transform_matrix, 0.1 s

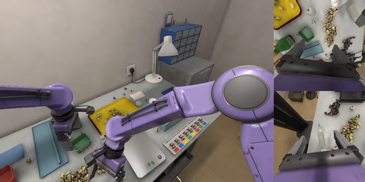R 305 103 142, -45 34 -82, 59 81 0, 94. L 463 232 206, 0 5 -100, -100 0 0, 94. Base. Camera 137 -6 670, 80 -6 -60, -7 -100 0
right matrix: -0.668 0.589 -0.455 0.305 0.483 0.808 0.336 0.103 0.565 0.004 -0.825 0.142; gripper: 0.094
left matrix: -0.001 -1.000 0.001 0.463 -0.999 0.002 0.054 0.232 -0.054 -0.001 -0.999 0.206; gripper: 0.094
base: 0.000 0.000 0.000

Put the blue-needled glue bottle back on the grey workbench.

done
